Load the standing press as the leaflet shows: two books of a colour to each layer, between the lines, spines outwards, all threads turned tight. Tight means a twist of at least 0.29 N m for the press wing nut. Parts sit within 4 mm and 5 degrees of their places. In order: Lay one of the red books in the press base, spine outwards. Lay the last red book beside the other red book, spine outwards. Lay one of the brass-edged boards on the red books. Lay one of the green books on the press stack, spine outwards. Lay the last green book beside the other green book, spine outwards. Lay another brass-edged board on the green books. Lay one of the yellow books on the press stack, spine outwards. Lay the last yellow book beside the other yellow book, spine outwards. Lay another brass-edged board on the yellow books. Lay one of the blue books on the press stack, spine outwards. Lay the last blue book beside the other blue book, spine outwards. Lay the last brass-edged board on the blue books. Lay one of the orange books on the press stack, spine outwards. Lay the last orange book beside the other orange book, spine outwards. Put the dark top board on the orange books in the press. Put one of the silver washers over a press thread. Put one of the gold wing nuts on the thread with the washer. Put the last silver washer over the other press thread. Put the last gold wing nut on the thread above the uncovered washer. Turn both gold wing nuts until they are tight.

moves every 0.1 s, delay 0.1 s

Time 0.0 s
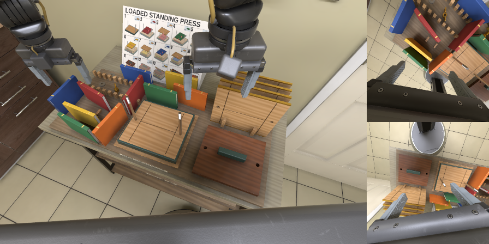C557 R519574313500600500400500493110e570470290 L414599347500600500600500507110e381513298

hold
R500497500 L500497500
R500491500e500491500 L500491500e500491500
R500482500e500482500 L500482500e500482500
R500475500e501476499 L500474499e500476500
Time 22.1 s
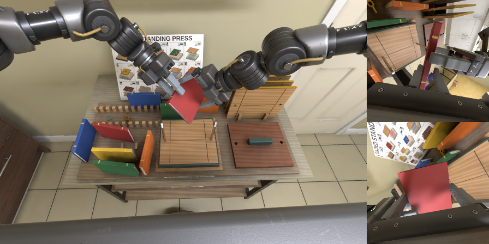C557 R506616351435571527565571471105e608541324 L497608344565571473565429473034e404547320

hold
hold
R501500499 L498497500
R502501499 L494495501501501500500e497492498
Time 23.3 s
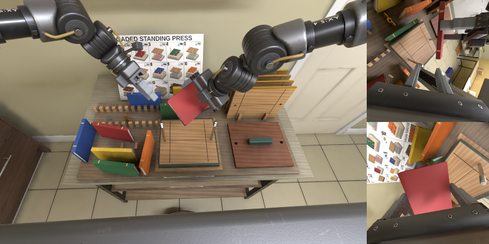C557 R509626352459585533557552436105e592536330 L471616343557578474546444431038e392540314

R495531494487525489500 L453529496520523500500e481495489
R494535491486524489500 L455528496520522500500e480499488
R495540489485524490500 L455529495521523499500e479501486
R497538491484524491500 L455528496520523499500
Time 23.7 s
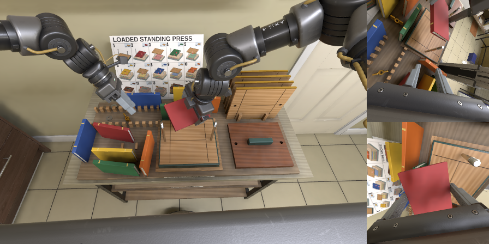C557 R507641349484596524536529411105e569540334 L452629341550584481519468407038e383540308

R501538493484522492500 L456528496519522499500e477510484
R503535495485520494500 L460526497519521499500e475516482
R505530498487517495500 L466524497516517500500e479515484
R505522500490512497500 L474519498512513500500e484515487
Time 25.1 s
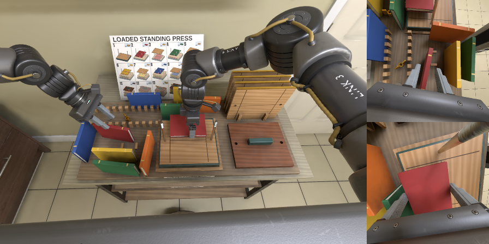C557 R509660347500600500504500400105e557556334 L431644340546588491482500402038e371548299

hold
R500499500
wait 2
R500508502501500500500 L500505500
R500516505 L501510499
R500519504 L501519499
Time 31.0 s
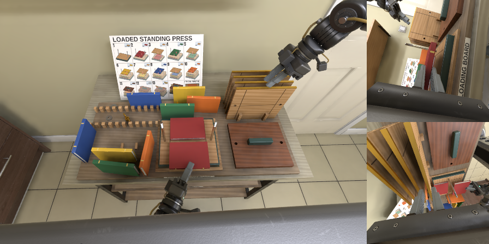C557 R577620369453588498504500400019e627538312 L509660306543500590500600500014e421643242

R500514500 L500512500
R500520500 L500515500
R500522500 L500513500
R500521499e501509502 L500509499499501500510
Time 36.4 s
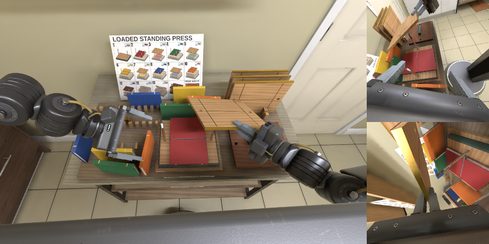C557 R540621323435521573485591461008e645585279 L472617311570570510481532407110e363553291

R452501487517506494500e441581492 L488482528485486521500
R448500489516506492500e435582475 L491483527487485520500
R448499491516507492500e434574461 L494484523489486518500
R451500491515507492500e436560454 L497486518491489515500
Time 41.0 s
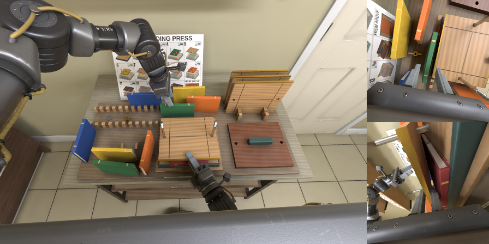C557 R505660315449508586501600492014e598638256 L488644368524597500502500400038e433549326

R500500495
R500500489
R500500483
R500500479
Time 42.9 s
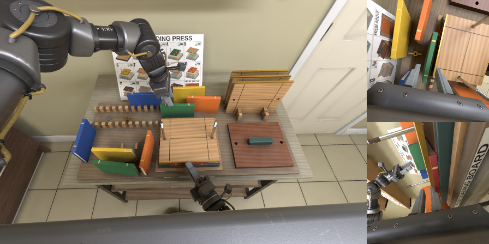C557 R505661306449507586501600492014e598639250 L488644368524597500502500400038e433549326

R502486505497494498500 L500518500
R503478511495489498540 L500523500e505514500
R505468518493484497540 L500522500e505512499
R507460523491481496540 L501515500501500500468
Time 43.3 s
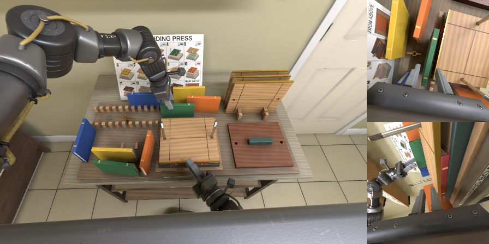C557 R506654309440513579504599487016e610632261 L488652368524597500502500400038e435554326

R509454526491478495540 L500508500
R511453528492477494540e550422570
R513454530493479493540e543411565 L499501501
R514454532493482492540e533408556 L500500501
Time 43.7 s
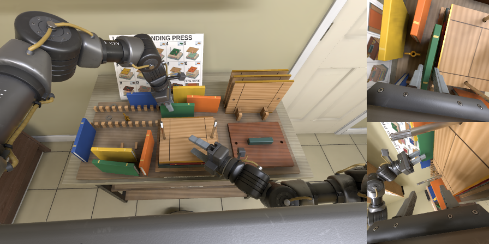C557 R509636319421526556517596479074e628604287 L487655367524597501502500400014e435555326

R513458533493486488529
R511459535493488484500
R508460537493491481500
R507462536494493478500
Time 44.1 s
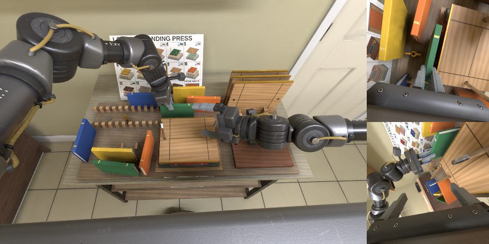C557 R513620331418541540534591476110e633578301 L487655368524597501502500400014e435556326

R505467532494495479500 L500497500
R504474526495496481500 L500492499
R502481518496498486500e478456518 L501481499498497498500
R502487511498499491500e483469511 L501471498496494497500
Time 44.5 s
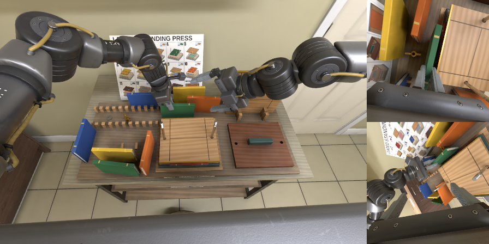C557 R516606345431567529561574473110e623546315 L488653367524597501502500400014e434553325

R501494504499499496500 L502462496494490496500
L504457494492487495500
L505454493489482493500
L506458490486479491500
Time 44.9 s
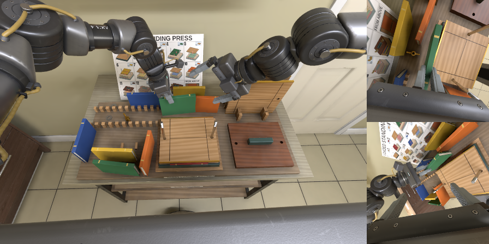C557 R516604347435571527565571473110e621542317 L489638366530595496517491402014e427545325

R499500500 L506466487485478490500
L506472485485478490500
L506477483485478490500
L506478481485478489500
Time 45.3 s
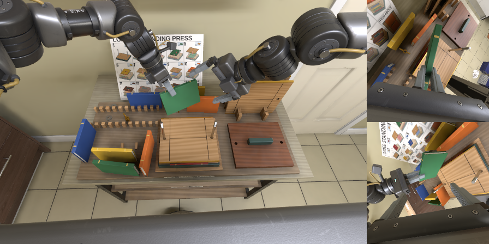C557 R516604347435571527565571473110e621542317 L491626361543590490541471414014e419545324

L507479479485477489500e464514490
L508479479485478489500e466513491
L508479478486478490500e468517489
L507479478486479490500e470520489
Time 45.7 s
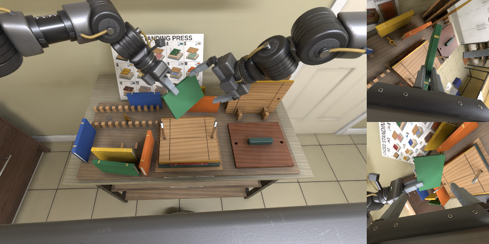C557 R516603347435571527565571473110e621542317 L494616352561578489560445442014e402552319

L506482480488481492500e475518489
L505486484490485493500e481513491
L504491489493489495500
L502494494496493497500
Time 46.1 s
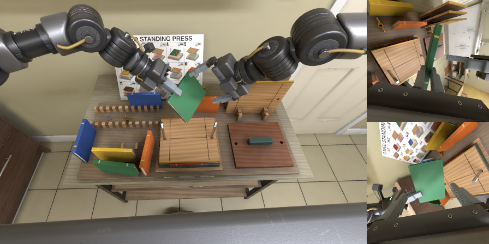C557 R516604347435571527565571473110e621542317 L497609345571570495565431468014e394558315

L502497497
hold
hold
L499500500500500499500
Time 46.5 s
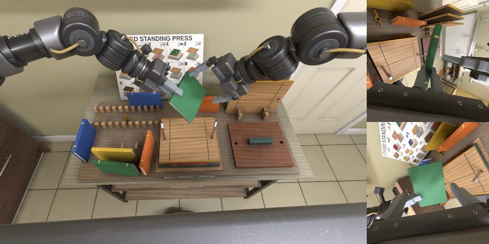C557 R516604347435571527565571473110e621542317 L497608344572569496566430472014e393558315

hold
hold
R498503501 L500499499
R495506502
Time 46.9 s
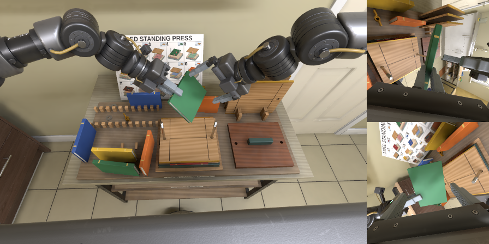C557 R516604347435571527565571473110e621542317 L497608344573568496565429473014e393559315

R489512504
R485517507
R483520508500501500500
R483519508
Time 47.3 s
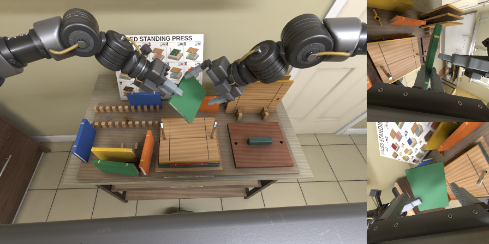C557 R511610349435571527565571473110e615547321 L497608344573569496565429473014e393559315

R487515505
R492509503500500500484
R496504501
R499501501
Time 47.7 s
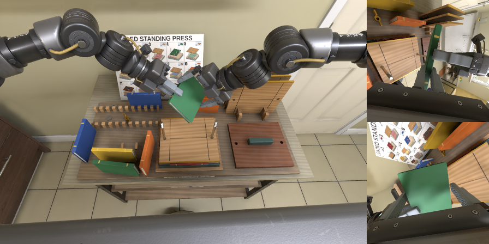C557 R506615351435571527565571472106e611550323 L497608344573569496565429473014e393559315

hold
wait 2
L500499500500500500520
hold
hold
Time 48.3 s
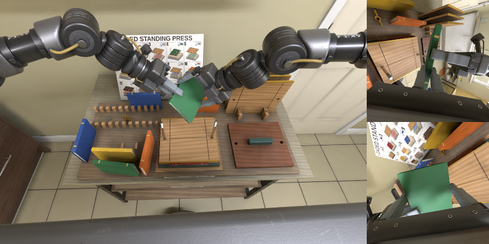C557 R506615351435571527565571472105e612551323 L497608344572569496565430473019e393559315

R499500500 L499499499
hold
hold
R501501499 L497498500
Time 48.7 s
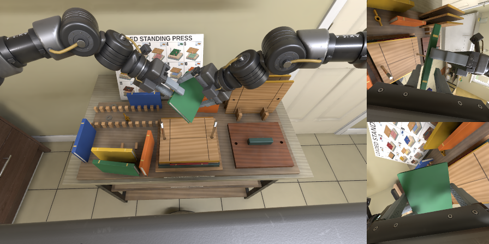C557 R506615351435571528565571472105e611551323 L497608344573569496565429473034e393559315

R503503499499501500500 L494495500500501500500
R504506500497504499500 L488495497502503500500
R504509501495507497500 L481497493504506501500
R502514501492512495500 L473503486508510502500
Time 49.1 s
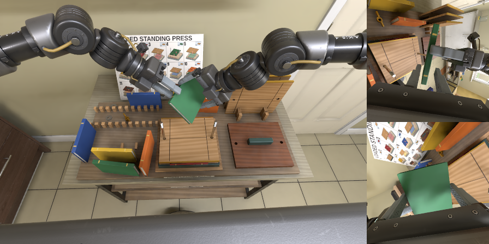C557 R507617351437572528565569468105e611551323 L493607343572569495565430470034e391558314

R501518501489516493500 L468510480511515503504
R500523503487520492500e468493516 L464519473514519504500
R498526505487522491500 L463525470516522504500
R498531507486523489500 L462529468517524504500e475501481
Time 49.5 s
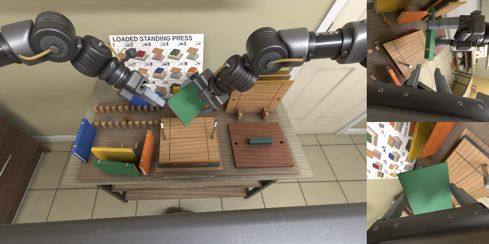C557 R508627353454584529559553439105e599549329 L479613333567574491556443440038e379556306

R499534507486523488500 L462529468518524504500e475498480
R500537507486523488500 L462529469518524505500e477501480
R500538505487522489500 L463529469518524505500e478504479
R500533501487522489500 L464528469518524505500
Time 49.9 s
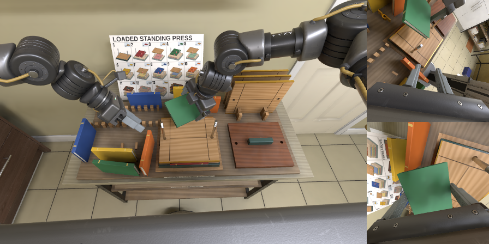C557 R507642356477595522542530414105e579552334 L463625320558581490534465413038e370557297

R502530495486523489500 L463529468518524505500
R502522488486522491500 L464529469517523505500
R503516483487520492500 L466527472516521504500
R503510482490515494500 L472524477513518503500
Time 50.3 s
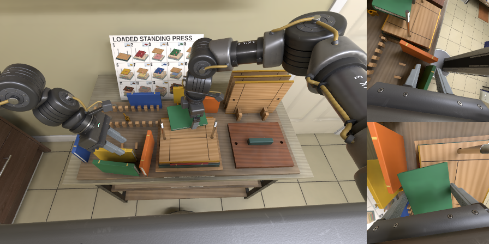C557 R508652352495600507515508401105e565559334 L449637307550586493505489401038e361561286

R503506484493511496500 L479520482510514503500
R502504490496507498500 L487514489507509502500
R501503496497503499500 L494508495503505501500
R501502498499501500500 L498504498501502501500
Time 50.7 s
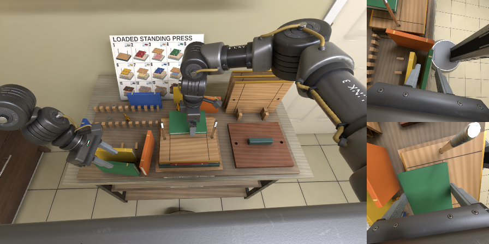C557 R509655348500600500504500400105e562561334 L442643302547588495490500400038e357563281

hold
hold
R500499500
hold
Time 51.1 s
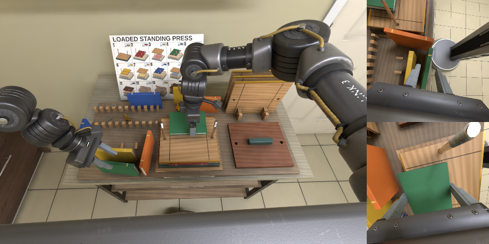C557 R509655347500600500504500400105e562561334 L442644302546588495490500401038e357563280

R500504502 L500502500
R499511504 L500507500
R499517504499500500500 L500514500
R500516502 L501521500
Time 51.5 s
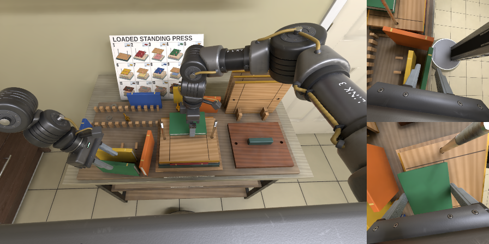C557 R509658348500600500504500400105e562563334 L442646302546588495490500401038e357564281

R500512500500500500510 L501522500
R500506500 L500517500e502507501
L500510500500499499469
L500505500
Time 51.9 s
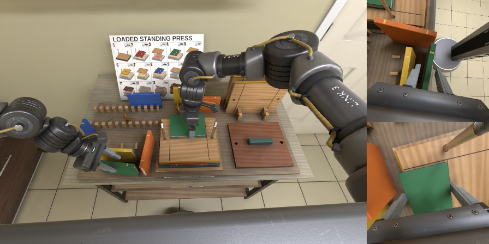C557 R509662349500600500504500400110e560566333 L443654302547588495490500401038e358569281

R501498500 L500502499
R500493500
R500489500
R500487500
